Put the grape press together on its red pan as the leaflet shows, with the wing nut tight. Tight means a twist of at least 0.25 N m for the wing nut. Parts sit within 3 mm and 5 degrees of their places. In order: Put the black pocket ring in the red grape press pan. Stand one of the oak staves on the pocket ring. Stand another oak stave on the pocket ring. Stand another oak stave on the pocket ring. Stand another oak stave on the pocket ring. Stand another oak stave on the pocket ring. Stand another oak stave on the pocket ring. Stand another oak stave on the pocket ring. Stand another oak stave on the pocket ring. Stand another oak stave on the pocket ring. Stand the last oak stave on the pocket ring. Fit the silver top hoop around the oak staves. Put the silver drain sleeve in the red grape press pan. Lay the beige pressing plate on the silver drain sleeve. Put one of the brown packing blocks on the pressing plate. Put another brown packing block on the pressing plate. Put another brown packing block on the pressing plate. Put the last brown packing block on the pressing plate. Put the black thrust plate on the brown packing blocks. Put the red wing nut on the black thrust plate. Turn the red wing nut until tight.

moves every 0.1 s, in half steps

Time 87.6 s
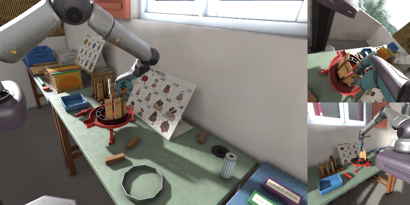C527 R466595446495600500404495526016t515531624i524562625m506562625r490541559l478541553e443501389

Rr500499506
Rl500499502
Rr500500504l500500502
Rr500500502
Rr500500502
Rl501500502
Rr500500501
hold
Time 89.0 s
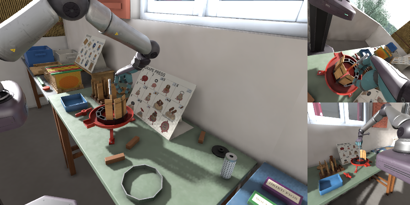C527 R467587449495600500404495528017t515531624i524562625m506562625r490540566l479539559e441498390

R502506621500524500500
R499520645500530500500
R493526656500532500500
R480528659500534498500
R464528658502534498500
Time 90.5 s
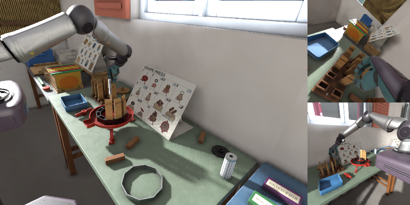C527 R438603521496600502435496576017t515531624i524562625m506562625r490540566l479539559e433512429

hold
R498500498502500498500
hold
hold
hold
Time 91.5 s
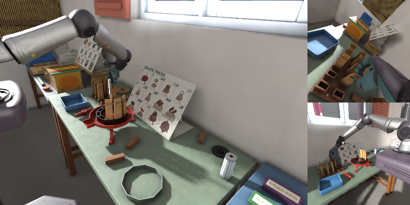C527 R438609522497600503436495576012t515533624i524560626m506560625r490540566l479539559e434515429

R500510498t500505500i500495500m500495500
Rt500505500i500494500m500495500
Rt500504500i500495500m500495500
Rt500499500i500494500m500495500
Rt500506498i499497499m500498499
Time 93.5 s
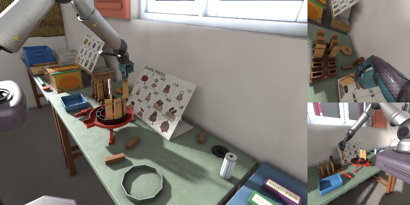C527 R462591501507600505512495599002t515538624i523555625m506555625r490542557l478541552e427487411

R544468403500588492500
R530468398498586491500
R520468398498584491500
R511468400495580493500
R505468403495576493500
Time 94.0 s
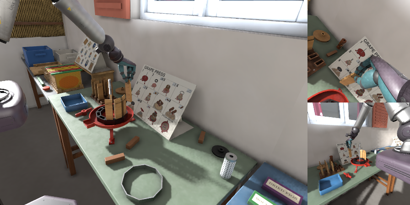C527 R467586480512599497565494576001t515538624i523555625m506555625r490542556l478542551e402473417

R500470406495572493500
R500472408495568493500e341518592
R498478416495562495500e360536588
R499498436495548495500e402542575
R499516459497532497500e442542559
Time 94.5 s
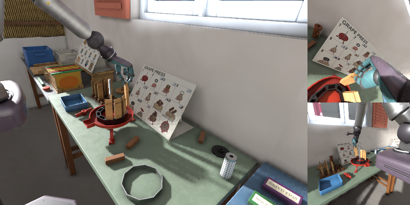C527 R467583463512599490591493542001t515538624i523555625m506555625r490542556l478542551e374475434

R498520479t501521492r500501500e473530539
Re487518522
R499504496498502500500e494508509
Re497504503
R500500500
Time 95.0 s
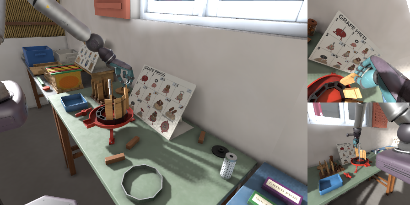C527 R467585462512599488592493538001t515538624i522555625m506555625r490543556l478542551e371479438

hold
hold
R491502494498500500500
R484504490496500499500
R480508489
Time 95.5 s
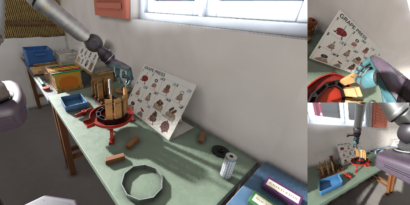C527 R466585461512598487592493538001t515538624i522555625m506555625r490543556l478542551e370479439

R484508490
R491506494498500500500
hold
Rt500521491i499489496
hold
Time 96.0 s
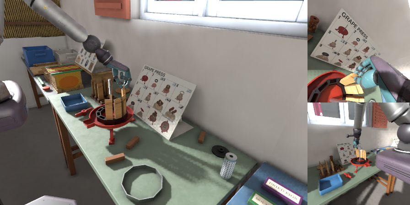C527 R464586460513598486592494538001t514538624i523555625m506555625r490543556l478542551e368480439

hold
R498500498
R499502496
R499506496
R500506498
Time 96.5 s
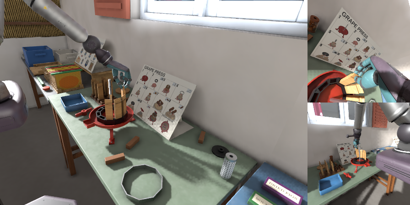C527 R464587460513598486592494538001t514538624i524554625m506555625r490543556l478542551e368480440

R500506500
hold
R498502502
R497500503
R498500502502502500500
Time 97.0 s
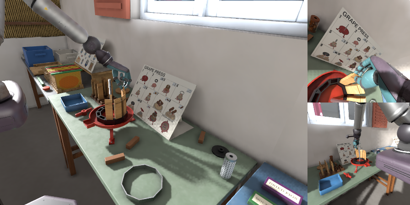C527 R464588461513598486592494538001t514538624i524554625m506555625r490543556l478542551e368480440

R501500496505502503500
R503500488509500504500
R505500485511500504500
R505500485511500504500
R505502487509500504500
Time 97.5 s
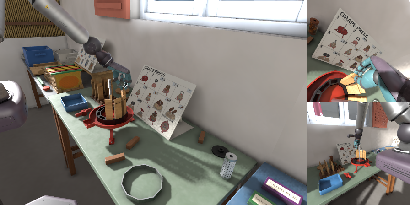C527 R465588459510599492593494537001t514538624i524554625m506555625r490543556l478542551e374477435

R504502489507500504500
R502504490507500504500
R502506490
R503506488508500502500
R505508487508500502500
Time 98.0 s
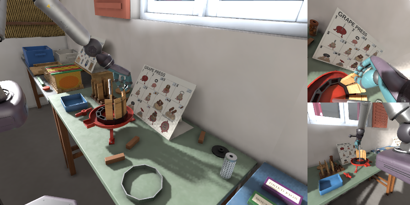C527 R465589458508600496593494536001t514538624i524554625m506555625r490543556l478542551e381473430

R505506485509500504500
R505508487507500504500
R502508492
R499512496
R498512498
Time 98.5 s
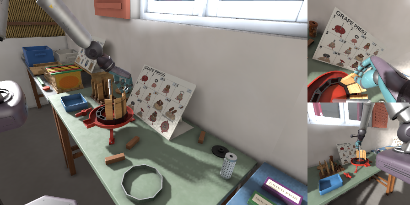C527 R466591456507600500593494536001t514538624i524554625m506555625r490543556l478542551e388471424

R498514498t501512496i499494498m500494497
R500514498t500501500i500499500m500499500
R500512498t500498500i500502500m500502500
Rt500496500i500504500m500504500
Rt500495499i500509500m500507499r500499502l500499501
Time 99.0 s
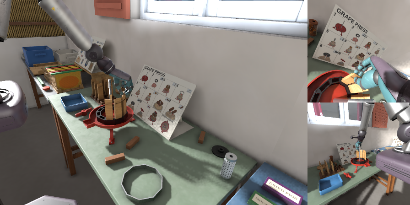C527 R466594456506600500593494536008t514535624i524557626m506558625r490543556l478542551e390472424

R498500500t500494500i500507500m500506500r500497503l500498503
Rt500497500i500504500m500503500r500498506l501498506
Rr500500504l501499503
R500496498r500500503
R500474500500498500500r500500502l500500502
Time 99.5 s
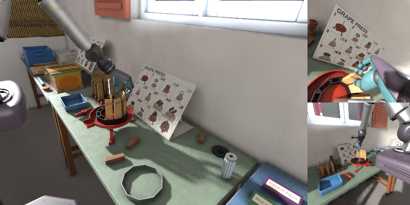C527 R466594456506600500593494536017t514531624i524563626m506562625r490541562l478540555e390472424

R499446504500496500500r500500502
R493442521502486500500r500500502
R487456542502472500500r500500502l500500502
R481484570500452500500r500500502
R476502593500438500500
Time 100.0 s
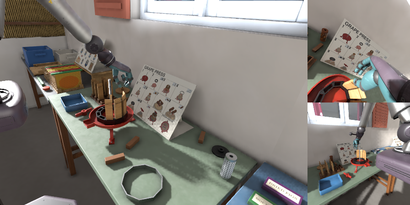C527 R464586464506600501585494552017t514531624i524563626m506562625r490541565l478540559e389468418

R470514612500424500500l501499501
R463520625502416500500
R456520628502412502500r500499501
R448520626503410503500
R437518619503410503500
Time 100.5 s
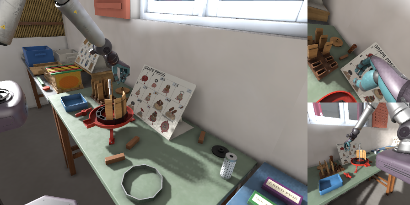C527 R455591488503600503542496591017t514531624i524563626m506562625r490540566l479539560e412475408

R427520609503408503500
R413520600504408501500
R402522591503408503500
R392524583502408502500
R383524577502410502500
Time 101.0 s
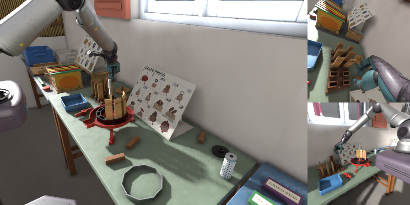C527 R437595508500600504480496598017t514531624i524563626m506562625r490540566l479539560e433492407

R383524569500414502500
R388524562500420502500
R412534546500436502500
R438544532502456500500
R466542515502476500500
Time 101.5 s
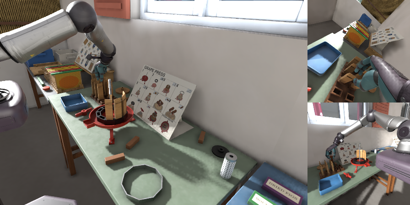C527 R418602519497600503438496578017t514531624i524563626m506562625r490540566l479539560e438509419

R482526506
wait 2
R498498498500500500500
hold
R498502498
R498514498
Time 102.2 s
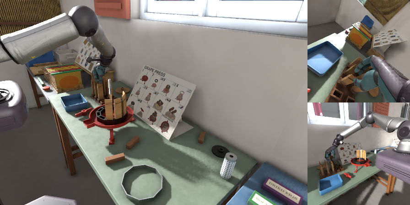C527 R417604520497600504435495576017t514531624i524563626m506562625r490540566l479539560e438512421

R498528498498502502500
R500534498
R500532498t501505500i499494500m500496500
hold
Ri500494499m500495500
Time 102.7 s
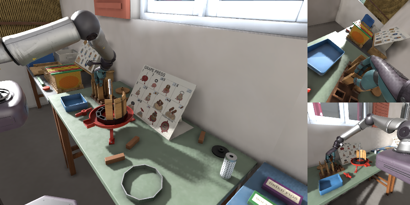C527 R417610520496600502436496577010t515534624i524559626m506560625r490540566l479539560e439516423

Rt500504500i500493499m501495500
R498500498t500504500m501495500
Rt499500500i500501500m500495500
Rt500503499i499499499m500499499
Rt501512496i499495498m499496497r500501498l500500498
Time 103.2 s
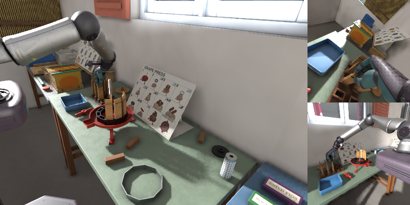C527 R417610520496600502436496577005t515535625i524556625m506555626r490540566l479539560e439516423

Rt502521492i498490497m499493496r500500497
Rt503523491i498489496m499490495r500500497l501500497
R498490498r500500497
R500462498i497489495r500500497l501501497
R504430493500502500500m499490495r500500497
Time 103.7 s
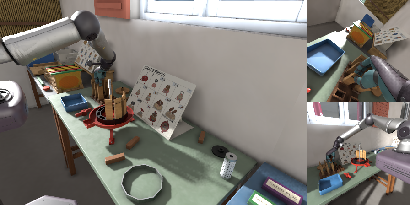C527 R417609520496600502436496577002t515538624i524554625m506555625r490540562l479539556e439515423

R512402482502512498500r500500497l500500498
R526394463503524497500r500500497l500500498
R547408434505546495500
R569430409505562495500r500501497l500501498
R584452387506578493500
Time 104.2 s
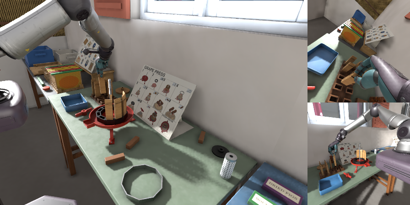C527 R424591511500600505453495588002t515538624i523554625m506554625r490540558l479540553e435497409

R592464379504584491500
R593470375503588488500r500501499l500501499
R595470375503588488500
R594470377501588488500
R591472381499584487500t503522491r499501499
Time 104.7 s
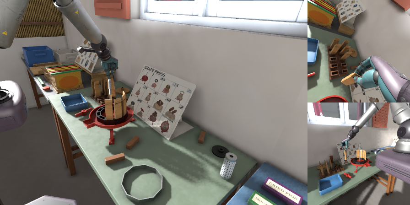C527 R443585487510599505511494599002t515538624i523554625m506554625r490541557l478541551e418475395

R582476395498576489500
R570484413498564489500
R550504439500546492500
R531520462499528494500
R514522481498514498500
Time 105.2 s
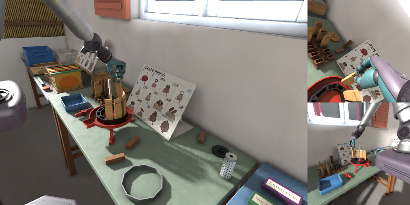C527 R456583470516599499551493586002t515538624i523554625m506554625r490542556l478541551e401466401

R506514491
hold
hold
hold
R496506491498500502500
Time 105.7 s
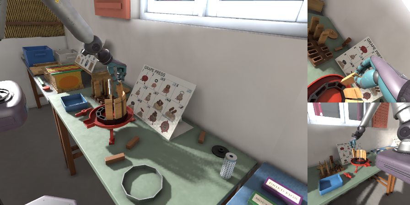C527 R457585469516599498553493585002t515538624i523554625m506554625r490542556l478541551e401467403

R493510484497500503500
R492514482
R493512484497500503500
R496510489
hold
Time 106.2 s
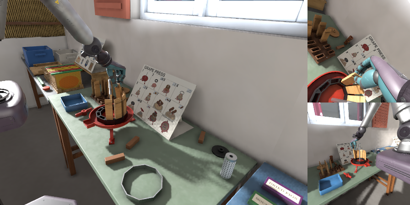C527 R456587466514599496553496585002t515538624i523554625m506554625r490542556l478541551e402467402

hold
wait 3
R500502500
R500504500
R500506500
R498504500
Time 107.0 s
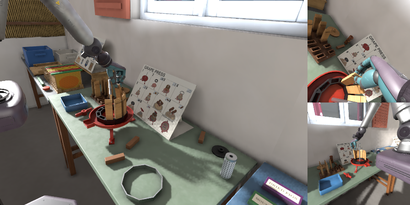C527 R456588466514599496553496585002t515538624i523554625m506554625r490542556l478541551e403467403

R496504499t502521491m500491496r500501500
R494502501
R493500503
R496500501502500502500
R503500497505500505500
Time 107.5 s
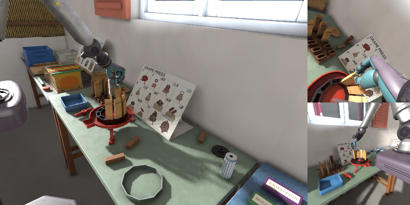C527 R455589467514599496553496585002t515538624i523554625m506555625r490543556l478541551e403468403

R508500491506500510500
R512500490508500512500
R512500490506498510500
R510502492507500508500
R508504493505500507500
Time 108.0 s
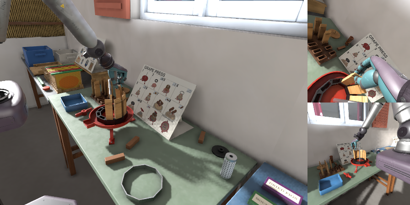C527 R457589466508600500553496585002t515538624i523554625m506555625r490543556l478541551e410469396

R505504495
R507506495503500507500
R508506493505500507500
R510508492505500507500
R510508492507500508500
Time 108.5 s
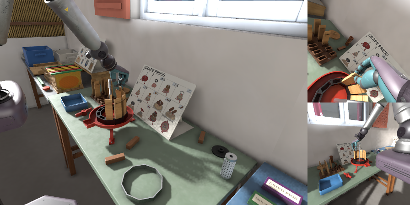C527 R458590465503600503553496585002t515538624i523554625m506555625r490543556l478541551e415472391

R508508493
R505510495503500505500
R503512497
R500514498
R500512500t501511497i499494498m500495498
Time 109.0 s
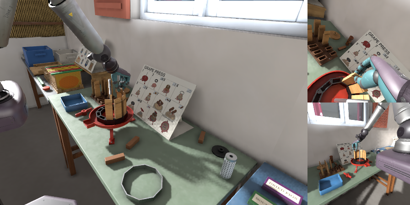C527 R459593464500600505553496585002t515538624i523554625m506555625r490543556l478541551e420474388

R498512500t499500500i500499500m500499500
R498510500t500498500i500502500m500502500
Rt500496500i500504500m500504500
Rt501495500i500507500m500507500r500499502l500499501
Rt501495500m500506500r500498504l500499504
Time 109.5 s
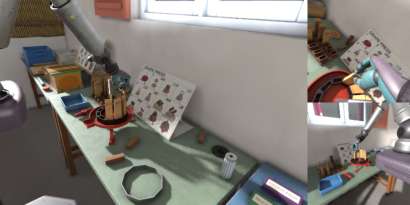C527 R459595464500600505553496585010t514533624i523558625m507559625r490543557l478541551e421475388

R500500498t500498500r500499503l500499503
Ri501501500r500499506l501499506
R498498500500498500500l501499504
R489484504500488500500r500499505l501499504
R480468506500476500500r500500502
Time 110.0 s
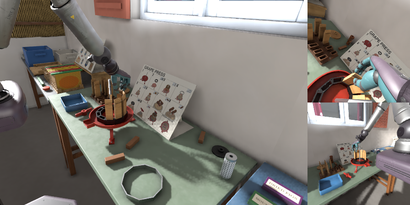C527 R459594464500600505552496585016t515531624i524562625m507563625r490540564l479539558e421476388

R474452509500466500500r500500502
R469446510500460500500l500500501
R467444511500458500500
R467444511500458500500e504506446
R467442511500458500500e504506452
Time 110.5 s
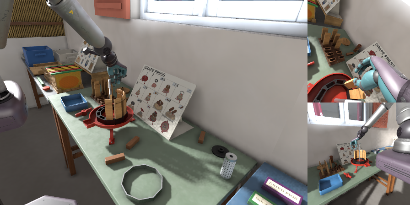C527 R453584467499600504528496596016t514531624i524562625m507563625r490540566l478539560e421476377

R467442511502458500500e505506458
R469446510502460500500e506508464
R474454509502466500500e506508473
R482470506500476500500e506508483
R489484502
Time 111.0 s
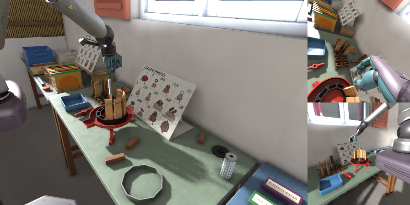C527 R447574469499600504503496600016t514531624i524562625m507563625r490540566l478539560e422477370

hold
R498498500
hold
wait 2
R496504511500496500500t501499500i500501500
R492510527500492500500
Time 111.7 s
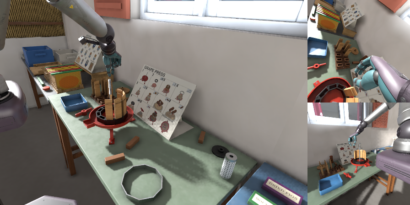C527 R447574469498600504500496600016t515531624i524562625m507563625r490540566l478539560e423477370

R484522556500482500500
R475534585500472500500
R469546614500462500500
R463556635500456498500
R460562647502452498500
